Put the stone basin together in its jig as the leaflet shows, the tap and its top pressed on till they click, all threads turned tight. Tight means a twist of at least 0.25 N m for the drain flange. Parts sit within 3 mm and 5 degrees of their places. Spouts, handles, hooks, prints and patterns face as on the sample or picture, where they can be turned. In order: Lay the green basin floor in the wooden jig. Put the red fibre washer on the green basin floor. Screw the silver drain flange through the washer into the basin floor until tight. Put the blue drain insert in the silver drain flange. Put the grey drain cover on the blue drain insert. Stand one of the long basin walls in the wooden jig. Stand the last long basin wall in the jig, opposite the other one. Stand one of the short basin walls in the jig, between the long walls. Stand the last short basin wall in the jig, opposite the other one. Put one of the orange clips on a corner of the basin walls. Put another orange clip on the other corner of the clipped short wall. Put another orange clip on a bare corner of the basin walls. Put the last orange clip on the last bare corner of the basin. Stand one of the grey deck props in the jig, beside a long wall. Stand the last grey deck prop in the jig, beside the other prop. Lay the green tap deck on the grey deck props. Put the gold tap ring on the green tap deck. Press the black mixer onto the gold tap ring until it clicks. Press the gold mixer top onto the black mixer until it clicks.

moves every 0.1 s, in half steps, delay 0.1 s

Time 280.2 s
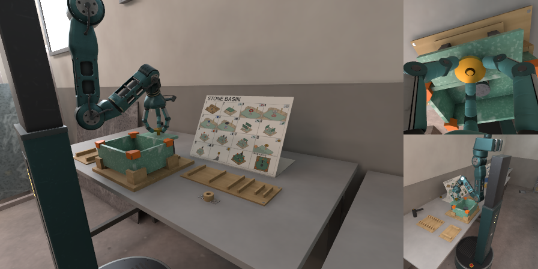C515 R449561498501600500504500400041t500471651i525514652m475514652e399533450

R498520499i489493495m511492495
R498512499m511492495
R500504500i489493496m510492496
Ri490493496m510492496
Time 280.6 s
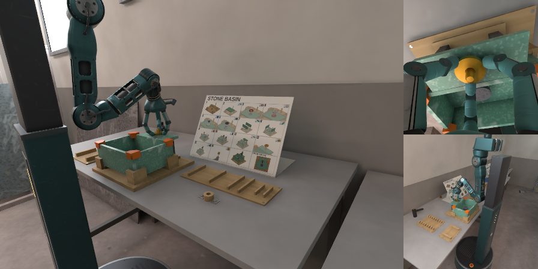C515 R449563498501600500504500400041t500471651i525514651m475514651e398532449

Ri490493496m510492496
Rt500506498i492495497m508494497
Rt500502499i497498499m503498499
R500502500t500499500i501500500m499500500
Rt500499500i501501500m499501500
Rt500498500i502501500m498501500
Rt500497500i502501500m498501500
Rt500496500i504502500m496502500
Rt500496500
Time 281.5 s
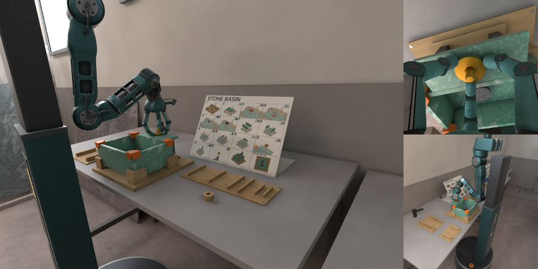C515 R449563498501600500504500400045t500469651i527515651m474515651e398532449

Ri504502501m496502501
Rt500497501m497502501
Ri503502501
Rm497502501
R500500500t500499500
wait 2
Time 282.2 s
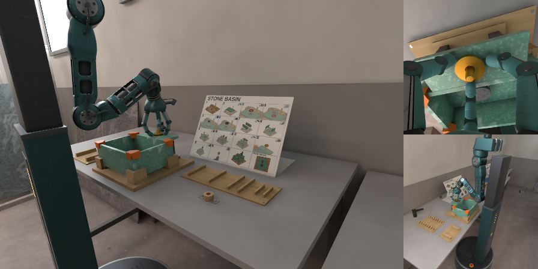C515 R449563498501600500504500400054t500464652i530518652m470517651e398532449

Rt500501500
R500500500t500502500
Ri501500500
Rm499500501
Ri499500500
Rt500497500i501501500m498501501
Rm497502501
Rt500496500i502501500m496502501
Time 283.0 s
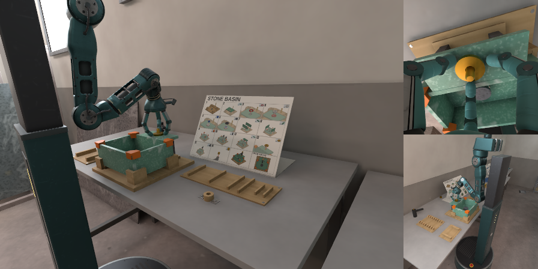C515 R449563498501600500504500400054t500465652i531518652m470518652e398533450

Rm495503501
Rt500498501i501501501
Rm495503502
Rm495503501
hold
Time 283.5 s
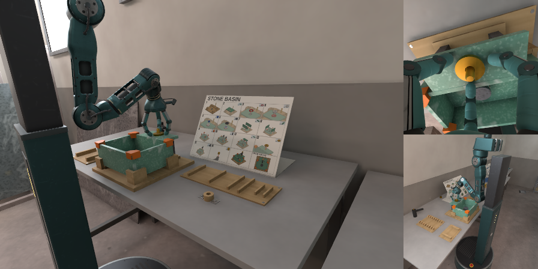C515 R449563498501600500504500400060t500461653i533519653m467519652e398533450

hold
hold
hold
R498496499m497502501
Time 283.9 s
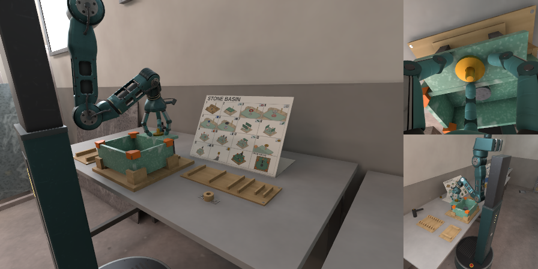C515 R449563498501600500504500400061t500461653i533519653m466520652e398533450

R498482499e498482499
R500466500m500500501e498464499
R502460501m503498500e498454499
R500468500m503498499e498462499
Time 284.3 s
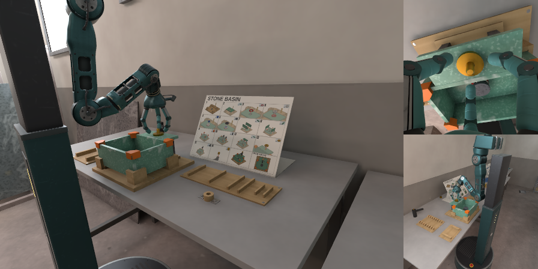C515 R449557498501600500504500400062t500461653i533519653m464521654e398527450

R500482500e498478499
hold
hold
R502502514500492500500t500501500i498499500m501499500
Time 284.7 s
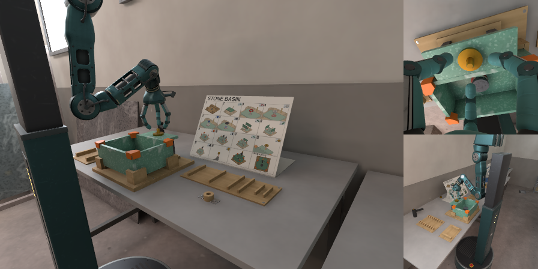C515 R449555498501600500504500400061t500461653i533519653m467519652e398524449

R504504532501482498500t500503499i496498499m503498499
R507508552502468497500t500507499i492495498m508495498
R510512569502456497500t500502500i498499500m502499500
R516518585502444497500i502501501m499501501
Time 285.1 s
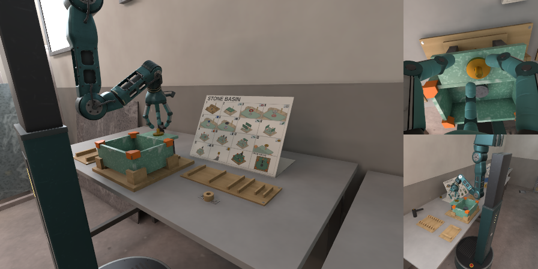C515 R450557508502600501525501403049t500466652i528516652m472516651e405525453

R520524596503434495500t500497501i504502501
R523528598505430493500
R525532592503428492500t500499500
R528534581503428492500
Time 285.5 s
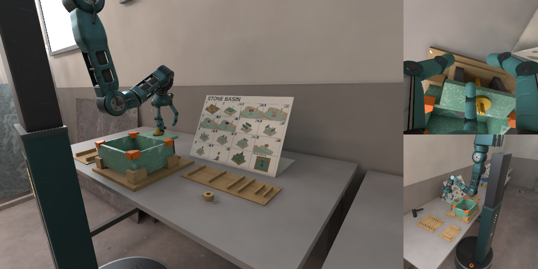C515 R455562528505600505568500427056t500464653i531518653m469518653e420524467

R530536575503428492500
R534538566501428491500
R535538557500428490500
R537536548500428490500
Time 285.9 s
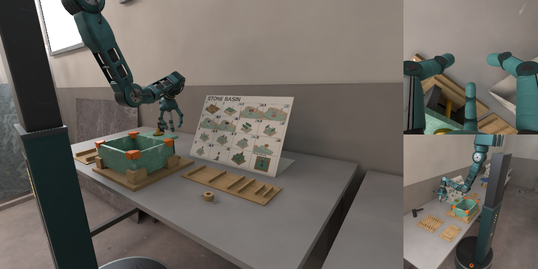C515 R462570542508599509595495470056t500464652i531518653m469518653e431518482

R534534542498428489500
R532530535497428490500
R530524531497426490500
R529518525495428489500
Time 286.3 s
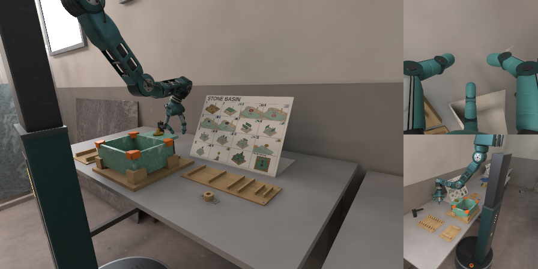C515 R468576550510599511598489516056t500464652i531518653m469518653e438512493

R527514517494428491500
R525508513494428491500
R525504510494428491500
R523498506491428491500
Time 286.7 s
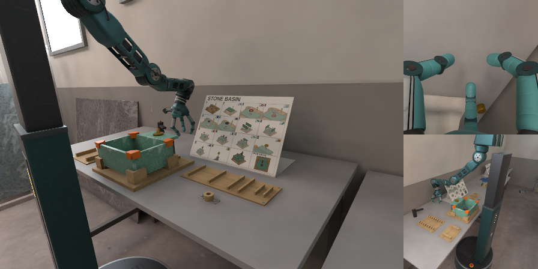C515 R475579553510599513571484568056t500464652i531518653m469518653e445499507

R519494504490428493500
R517488500490428493500
R516484499492428494500
R513476495492428494500
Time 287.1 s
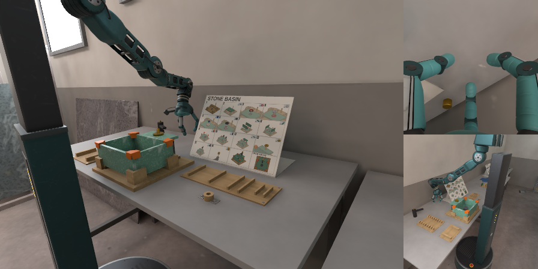C515 R479577554508599511527487595056t500464652i531518653m469518653e445495511

R510470490489428495500
R506462485488428496500
R502454484488428499500
R500448480489428502500
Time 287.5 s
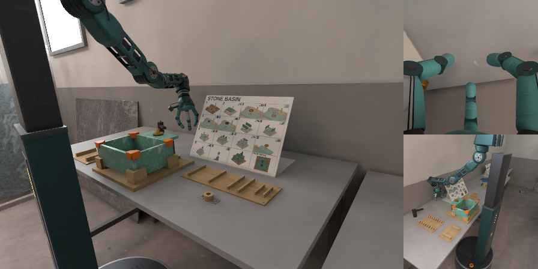C515 R480570552506599508481493598056t500464652i531518653m469518653e441500509

R497444476489430502500
R495444477489436502500
R493448478490446503500
R494460484492460504500
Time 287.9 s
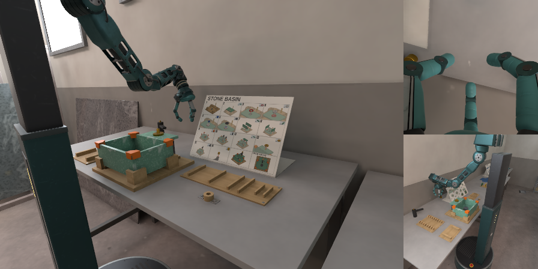C515 R479557546502600502434500575056t500464652i531518653m469518653e435508501

R495472489495474504500
hold
R500496500500496500500
R500500500
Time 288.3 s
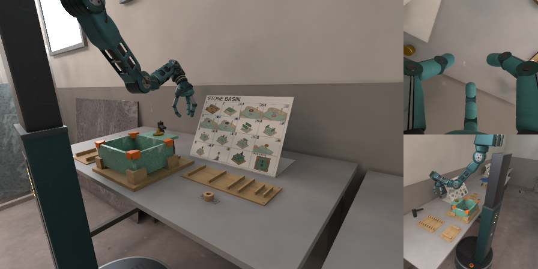C515 R479553545500600500426500567056t500464652i531518653m469518653e434509500

hold
hold
B496500505
B489500514
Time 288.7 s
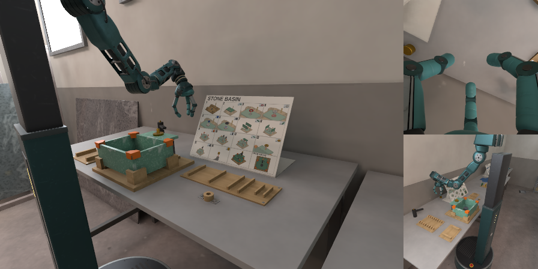C515 R478554545500600500425500567056t500464652i531518653m469518653e433509500

B481500526
B473499537
R492496497 B466499547
B459498555
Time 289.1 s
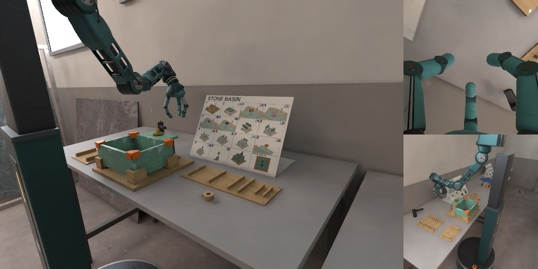C515 R460554546500600500419500559056t500464652i531518653m469518653e420509496

B453497562
R499498499 B448497569
R499498499 B444496573
B442496577
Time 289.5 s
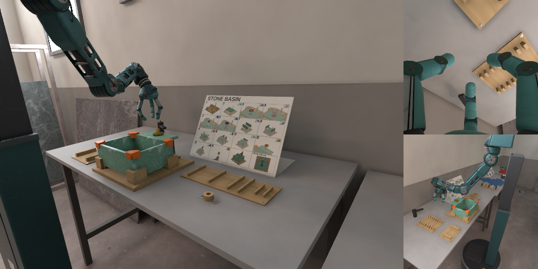C515 R424554541500600500409500542056t500464652i531518653m469518653e395509485

R499498498500498500500 B439495581
B438495582
B438495582
B439495580
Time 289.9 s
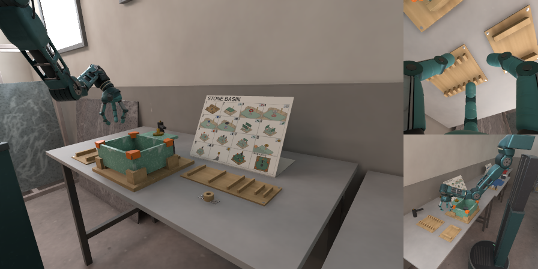C515 R387553529500600500402500521056t500464652i531518653m469518653e373509471

B441495577
B444496572
B448496566
B453497561
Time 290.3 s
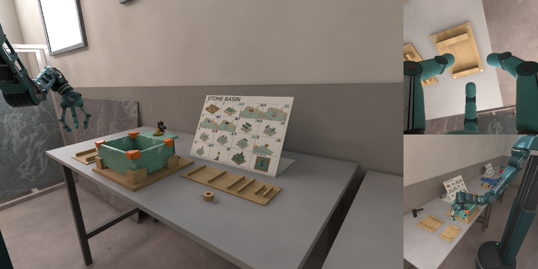C515 R348553504500600500400500497056t500464652i531518653m469518653e347509441

B459497554
B466498544
R502502504 B473498534
B481499524
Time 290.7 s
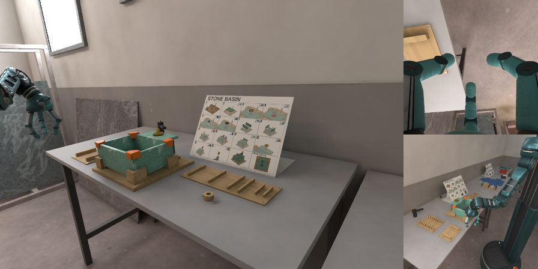C515 R329553486500600500402500483056t500464652i531518653m469518653e337509424

R504502504 B489499515
R504502504500502500500
B506499503
B516499502
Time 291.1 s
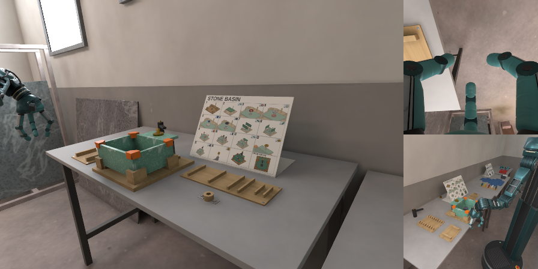C515 R328553484500600501402501482056t500464652i531518653m469518653e336509421

B527499505
B537500507
B546500508
B553500507
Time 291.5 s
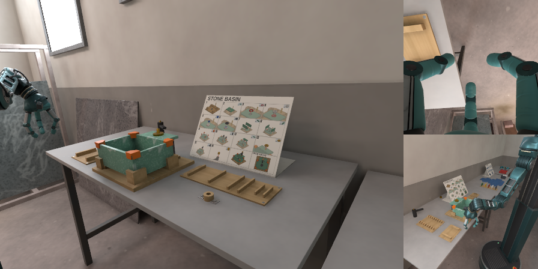C515 R327553498500600501402500482056t500464652i531518653m469518653e335509436

B559500506
B564501506
B568501505
B570501504
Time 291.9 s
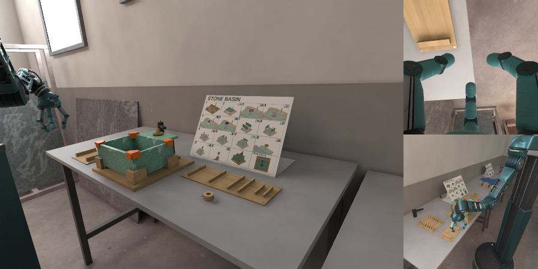C515 R324553524500600501402500481056t500464652i531518653m469518653e333509462

B571501502
R500500502 B570501503
B567501502
B563501501
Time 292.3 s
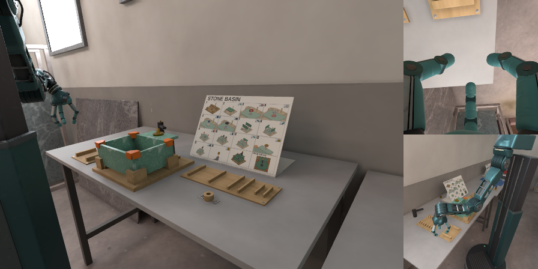C515 R322554554500600500402500480056t500464652i531518653m469518653e331509491

B558501500
B551501500
B543501499
B534500498
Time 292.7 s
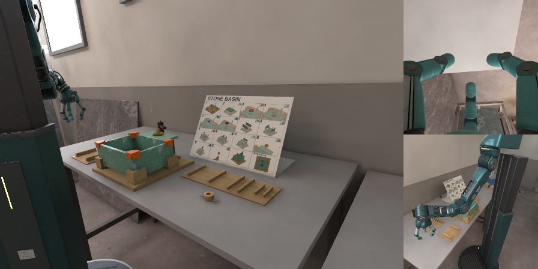C515 R319554576500600500402500480056t500464652i531518653m469518653e329509513

B524500498
B514500499
B505500499
B502500491
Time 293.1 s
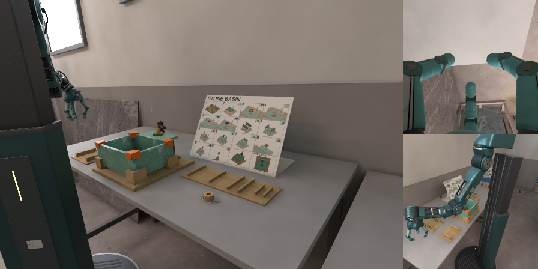C515 R319554583500600500402500480056t500464652i531518653m469518653e328509520

B504500480
R502500500 B508500467
B511500456
B513500446
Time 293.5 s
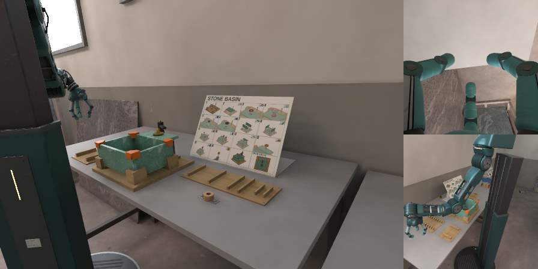C515 R330553587501600501401501488056t500464652i531518653m469518653e334509524

R502502504 B515500437
B517499429
R504498497 B518499424
B519499421
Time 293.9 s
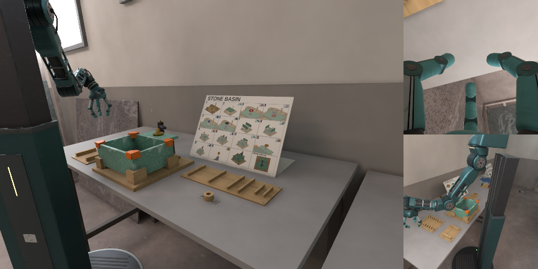C515 R357553596501600500400500508056t500464652i531518653m469518653e348509533

B519499419
B519499418
B519499420
B518499424
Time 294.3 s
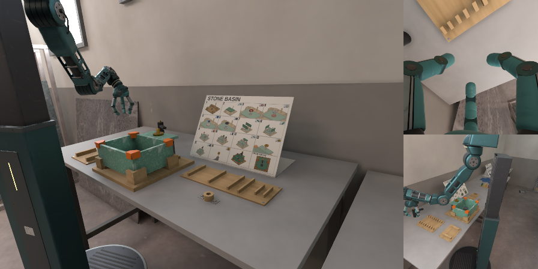C515 R390554599500600500405500531056t500464652i531518653m469518653e367509539

B517499428
B515499436
B514499445
B511500455
